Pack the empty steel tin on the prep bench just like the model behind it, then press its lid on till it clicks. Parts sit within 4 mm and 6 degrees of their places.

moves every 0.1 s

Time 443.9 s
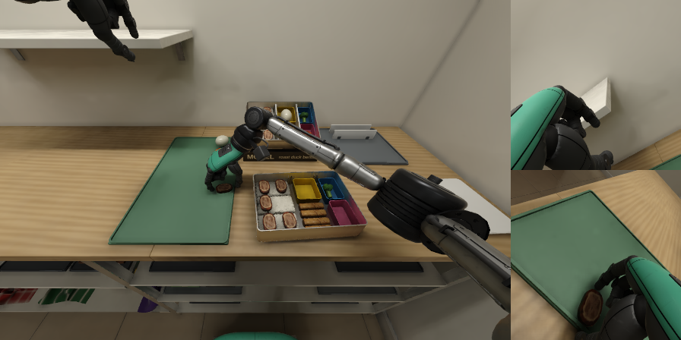C543 R477595333498600499402498478038t515511624i515583625m507544575r490540566l479539559e566559292 L444509342500582558503558419020t516478624i515428626m506457574r490460566l479461560e380518250 E500534

Ri500495500
Rt500504500i500495500
Ri500495500
Rt500498500i500499500
Rt500501500i500498500m500499499
Rt500501500i500499500m500499498r500500499l500501499
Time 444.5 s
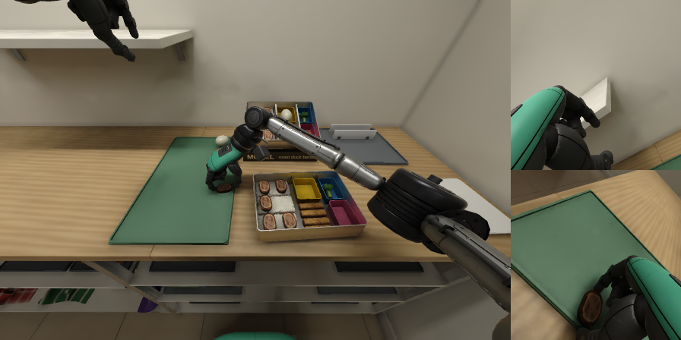C542 R477595334498600499402498478033t515514624i515580625m507544575r490540566l479539559e566559292 L444509342500582558503558419020t516478624i515428626m506457574r490460566l479461560e380518250 E500534

Rt500502500i500498500m500500497r500500498l500501498
Ri500497500
hold
hold
R500495500
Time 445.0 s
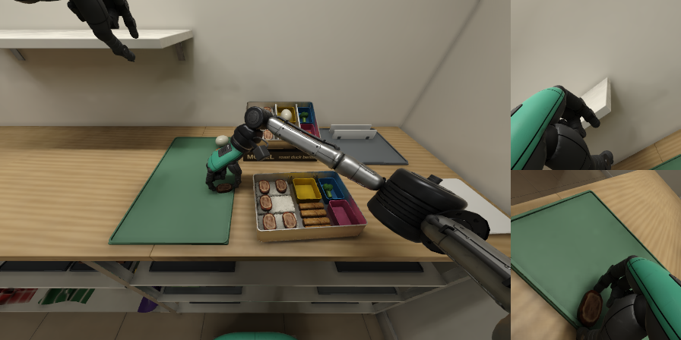C542 R477595333498600499402498478032t515514624i515579625m507544572r490540564l478540558e566559292 L444509342500582558503558419020t516478624i515428626m506457574r490460566l479461560e380518250 E500534

R500488500
R500478500e500487504
R500473499500500499500t500502500i500497500
R500477499
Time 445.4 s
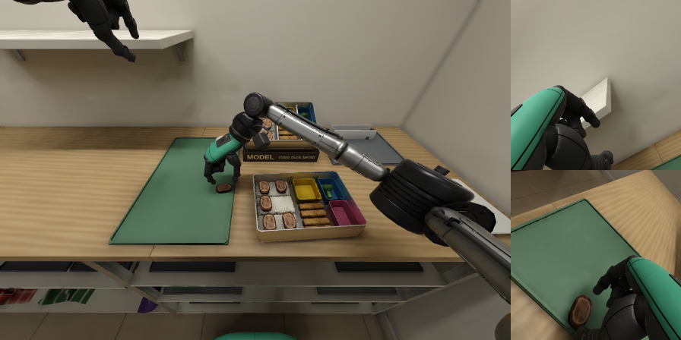C542 R477586333499600499402499478029t515516624i515576625m507544572r490540564l478540558e566555293 L444509342500582558503558419020t516478624i515428626m506457574r490460566l479461560e380518250 E500534

R500488499t499500500i500499500m500500503r500500502l500499502
Rt500504500i500495500
Rt500505500i500495500
Ri500495500
